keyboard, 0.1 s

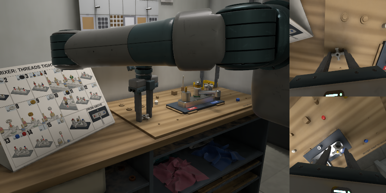R 313 295 1157, 0 100 0, 99 0 -17, 55. L -4 374 935, 1 100 0, 66 0 75, 53. Base. Camera 398, 0 29 96, 100 0 0

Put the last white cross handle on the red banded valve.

R> d1 r8 L> d1 r8 w1 x10
